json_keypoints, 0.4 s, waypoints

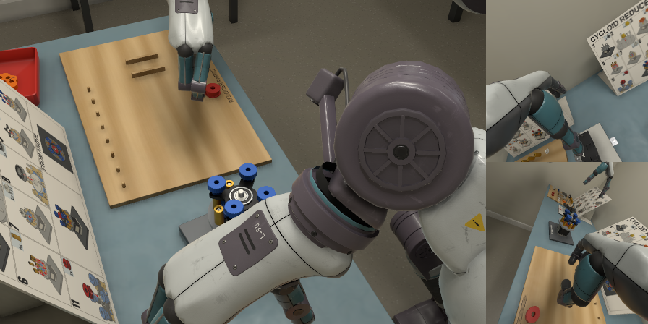R 588 -243 893, 3 5 -100, 34 94 5, 24, tips 24 27 133, 25 89 135, 8 54 93. L 734 276 1047, 0 0 -100, -100 0 0, 119, tips 22 14 152, 30 -130 154, 6 -130 154. Camera 824 529 1538, -27 -65 -72, -93 37 1
{"right": {"points": [584.2, -249.0, 1012.8, 580.1, -264.1, 891.7, 595.2, -222.4, 894.2], "thumb": [24.0, 27.0, 133.0], "index": [24.9, 89.4, 135.0], "middle": [8.4, 54.4, 93.3]}, "left": {"points": [734.2, 276.3, 1167.0, 664.8, 276.3, 1047.0, 803.8, 276.2, 1047.1], "thumb": [21.6, 13.6, 151.9], "index": [29.9, -129.6, 153.6], "middle": [5.8, -130.1, 154.5]}}

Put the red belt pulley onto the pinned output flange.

{"right": {"points": [556.8, -303.6, 966.9, 556.5, -318.5, 845.7, 554.5, -274.2, 848.4], "thumb": [24.0, 26.3, 133.6], "index": [24.6, 89.3, 135.2], "middle": [8.4, 55.1, 92.8]}, "left": {"points": [734.2, 276.0, 1167.0, 664.7, 276.1, 1047.1, 803.7, 276.1, 1047.0]}}
